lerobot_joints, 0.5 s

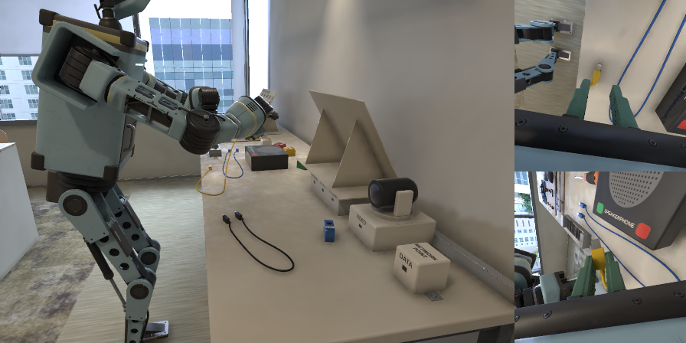R joints 72 16 -61 77 -83 64 -165, 503 65 153, -11 80 -59, 42 -50 -76, 15. L joints 66 37 -66 121 65 -101 -16, 358 134 96, -2 -5 -100, 100 -2 -1, 30. Torso joints 489. Base. Camera 304 -1206 417, 18 93 -31, 98 -19 -1
{"right_j1.pos": 71.9, "right_j2.pos": 16.3, "right_j3.pos": -61.4, "right_j4.pos": 77.1, "right_j5.pos": -82.8, "right_j6.pos": 63.6, "right_j7.pos": -165.3, "right_grip.pos": 14, "left_j1.pos": 65.8, "left_j2.pos": 36.8, "left_j3.pos": -66.2, "left_j4.pos": 121.5, "left_j5.pos": 64.7, "left_j6.pos": -101.2, "left_j7.pos": -16.1, "left_grip.pos": 27, "t1.pos": 488.6, "forward.pos": 0.0, "left.pos": 0.0, "turn_left.pos": 0.0}

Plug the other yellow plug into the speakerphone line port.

{"right_j1.pos": 71.9, "right_j2.pos": 16.3, "right_j3.pos": -61.4, "right_j4.pos": 77.1, "right_j5.pos": -82.8, "right_j6.pos": 63.6, "right_j7.pos": -165.3, "right_grip.pos": 0, "left_j1.pos": 63.5, "left_j2.pos": 36.6, "left_j3.pos": -69.5, "left_j4.pos": 120.1, "left_j5.pos": 60.0, "left_j6.pos": -98.4, "left_j7.pos": -19.3, "left_grip.pos": 27, "t1.pos": 488.7, "forward.pos": -0.1, "left.pos": -0.1, "turn_left.pos": 0.0}
